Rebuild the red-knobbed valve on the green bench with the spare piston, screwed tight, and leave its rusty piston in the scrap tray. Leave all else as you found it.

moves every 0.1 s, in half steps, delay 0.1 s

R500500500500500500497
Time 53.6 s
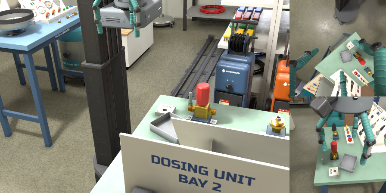C530 R481586504500600500539500592128e483500561

R510502497500514500500
R526504494500538500492
R543506491500562500500
R557506488500582500491
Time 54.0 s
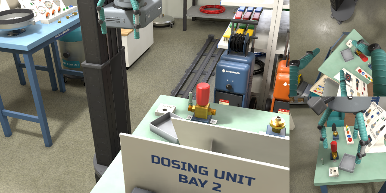C530 R484587504500600501556500583120e485500561

R564508486500592500500
R565510484500596500491
R565512484497596500500
R564512486497596500492
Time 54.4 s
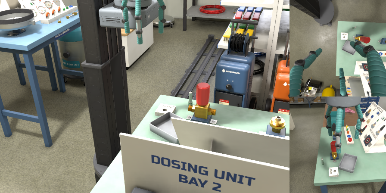C530 R498589500500600501596500529107e493502557

R565512487498596499500
R564514486498596499492
R562518485500596500500
R561520486500596500492
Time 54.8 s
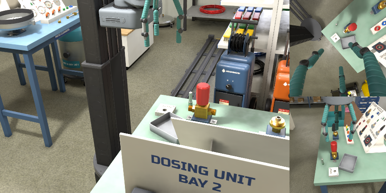C530 R511592497500600500591500458096e503505554

R561522486498596499500
R561522486498596499492
R560526488498596499500
R558530487497596500492
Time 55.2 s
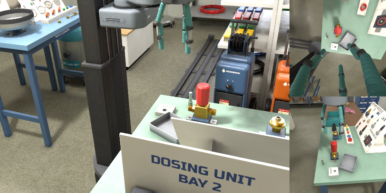C530 R524596494500600501540501409085e512509550

R555534487499596502500
R552538488500596500492
R547544489498596499500
R541550490498596499492
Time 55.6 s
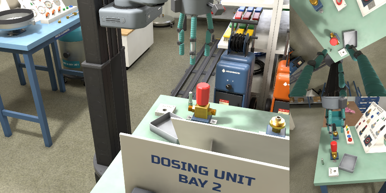C530 R536604491500600501470501405074e521516546

R533552494498594499500
R525556496497590500496
R514548498497574500500
R506534499498554499500
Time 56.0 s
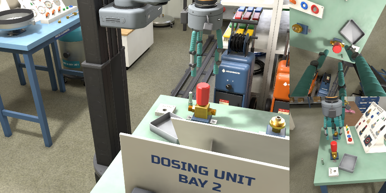C530 R543616490500600501417500445066e527523544

R501518498498530499500
R498508499500512500500
hold
R500500500
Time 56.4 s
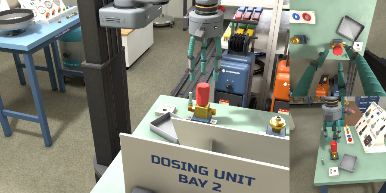C530 R543620490500600500407500463066e529526543

hold
R500508500500500500500
R501520498500504500497
R501538498500508500500
R501552498498510499493
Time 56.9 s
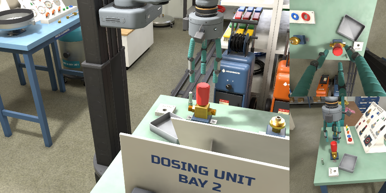C530 R543622490500600500407500464066e529527542

R500556500500512500500
R500554500500512500496
R500544500497508500500
R500530500497506500500
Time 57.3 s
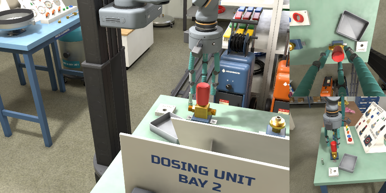C530 R543633490500600501404500471056e530533540

R502516501500504500500
hold
hold
R500500500500500500460
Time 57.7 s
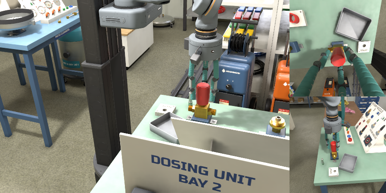C530 R543637490500600500403500474056e531535539

R499500502500500500460
R500500500500500500460
R500500500500500500460
R500500500500500500460
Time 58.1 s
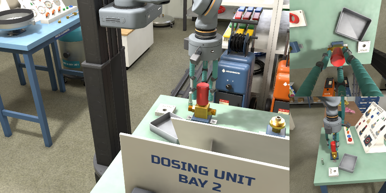C530 R543637490500600500403500474042e531535539

R500500500500500500490
R500500500500500500490
R500500500500500500490
hold
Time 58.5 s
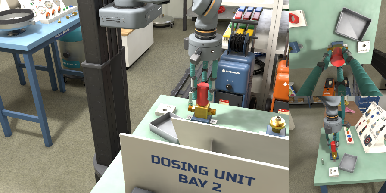C530 R543637490500600500403500474041e531535539

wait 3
R500498500500460500500
R500498500500420500500
R500498500498398499500
R500498500498390499500
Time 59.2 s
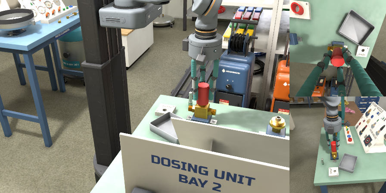C530 R543637490500600500414500449041e530534539

R501498498500388500500
R501498498500388500500
R501498498498388499500
R500498500498390499500
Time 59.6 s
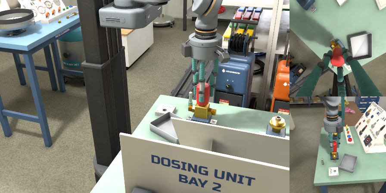C530 R543637490500600500479500402041e530532537

R501498498500390500500
R501498498500388500500
R501498498498388499500
R501498498500388500500
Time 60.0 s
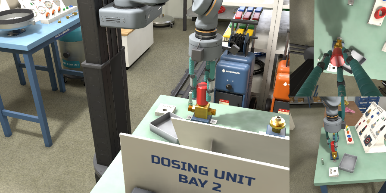C530 R543637490500600500558501419041e529531536

R501496498500390500500
R501496498500390500500
R501496498500388500500
R501496498500388500500
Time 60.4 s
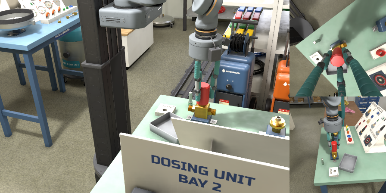C530 R543637490500600500599500488041e527529535

R501496498500388500500
R501496498500390500500
R501496498500390500500
R501496498500388500500
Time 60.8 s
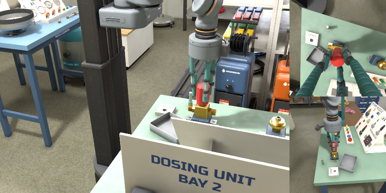C530 R543637490500600500576500565041e526529533

R501496498500388500500
R501496498500388500500
R501496498500388500500
R501496498498388499500
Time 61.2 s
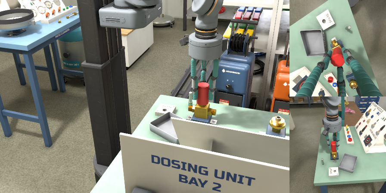C530 R543637490500600500503500600041e524528532

R501494498498390499500
R501494498500390500500
R501494498498396499500
R501494498498408499500
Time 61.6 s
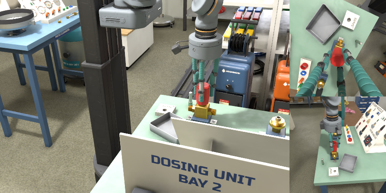C530 R543637490500600500428500570041e523528532

R501494498498444499500
R501494498498480499500
hold
hold
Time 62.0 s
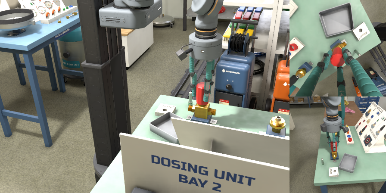C530 R543637490500600500405500533041e522528531

R500500500500500500500
hold
hold
hold
R500500500500502500511
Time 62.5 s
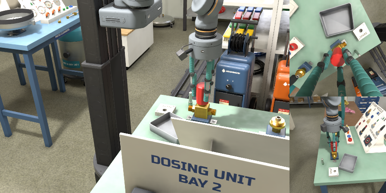C530 R543637490500600500405500532041e522528531

hold
hold
R499500502
R499498502500516500500
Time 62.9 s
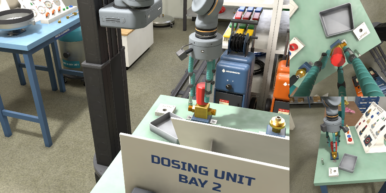C530 R543637490500600500406500533052e522528531

R500496500498560499500
R501496498498596499500
R501500498500610500500
R500502500502610501500
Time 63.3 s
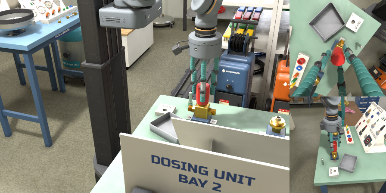C530 R543636490500600499432501574052e522527532

R500500500500612500500
R500500500500612500500
R499500502500610500500
R499500502500610500500
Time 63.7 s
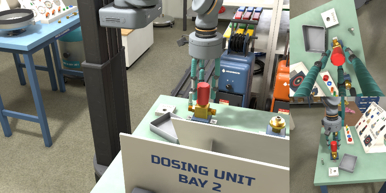C530 R543637490500600500509500600052e524528533

R500500500500612500500
R500500500500612500500
R500500500500610500500
R502500501500610500500
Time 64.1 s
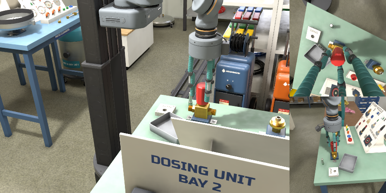C530 R543637490499600500580500560052e526528534

R500500500500612500500
R500500500498612499500
R500502500498610499500
R500500500500610500500
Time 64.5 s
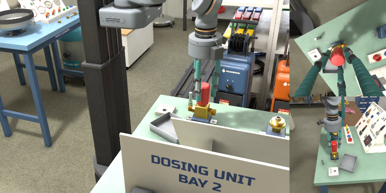C530 R543637490500600500598500482052e527529535

R500500500500610500500
R500500500500610500500
R500500500500612500500
R500500500500612500500
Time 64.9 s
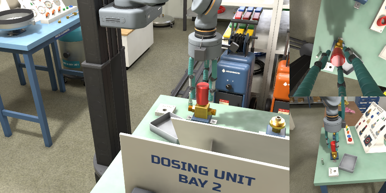C530 R543637490500600500553500415052e528530536

R500502500500610500500
R500502500500610500500
R500500500500610500500
R500500500500594500500
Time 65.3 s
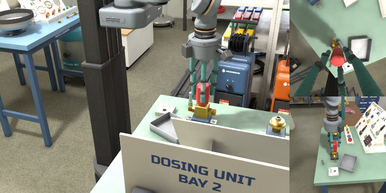C530 R543637490501600500474500404052e529532538

R500500500500552500500
hold
hold
R500500500499500502460
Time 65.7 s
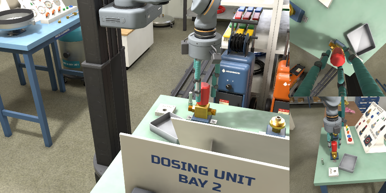C530 R543637490501600500443500418052e530533538

R500500500500500500460
R500500500500500500460
R498500499500500500460
R500500500500500500490
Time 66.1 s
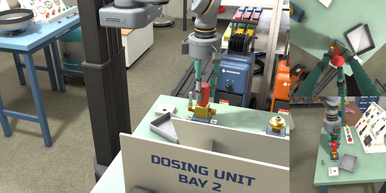C530 R543637490500600500443500418041e530533539

R500500500500500500490
R500500500500500500490
hold
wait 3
R500500500500454500500
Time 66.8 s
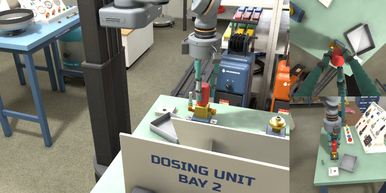C530 R543637490501600500443500418041e530533539

R500500500499408502500
R500498500499388502500
R500498500499388502500
R500498500499390502500
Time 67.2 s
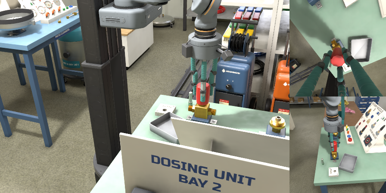C530 R543637490501600500504500400041e529531537

R500498500499390502500
R500498500499388502500
R500498500499388502500
R500498500497388500500
